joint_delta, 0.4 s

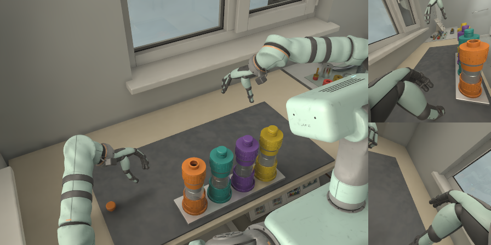R joints 117 63 -80 105 -112 77 -156, 525 -80 273, 0 0 -100, 90 44 0, 81, tips 12 -10 103, 18 87 105, 4 90 105. L joints 49 70 -21 90 150 -102 16, 475 281 154, -40 -32 -86, -62 79 0, 43, tips 13 -12 104, 18 -67 105, 3 -68 105. Torso joints 220. Base. Camera -157 447 886, 68 -34 -65, -46 -89 -3

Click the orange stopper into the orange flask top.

R496504498499500497496500t500500500i500502499m500500500 L469492536464431453333503t500502500i500497500m500500500
